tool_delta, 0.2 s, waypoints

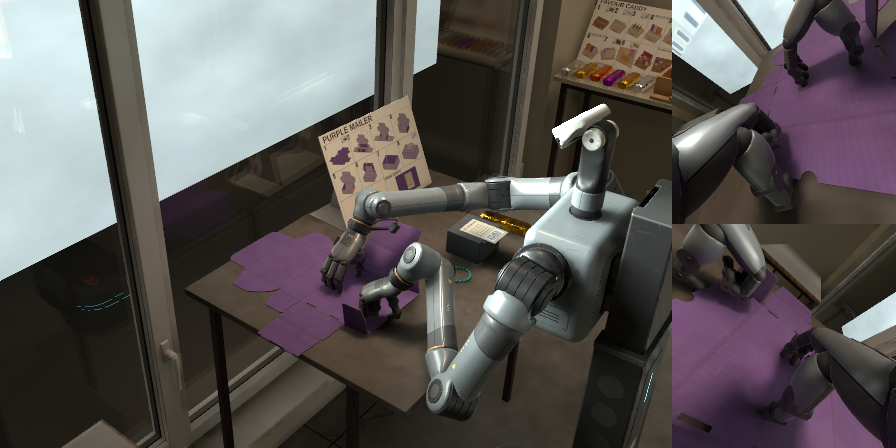R 28 1245 1728, -2 100 0, -68 -1 -74, 73, tips 15 0 123, 28 91 125, 6 89 124, -17 92 121. L 98 1254 1582, 0 100 -1, 99 0 -13, 17, tips 11 -10 110, 25 -42 64, 6 -44 75, -13 -40 67. Camera 1263, 0 53 85, 100 0 0

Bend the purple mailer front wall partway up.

R502498523502502499498t502504501i500500500m500501501r500500500 L507489486500500499485t507495498i500500500m500500500r500500501
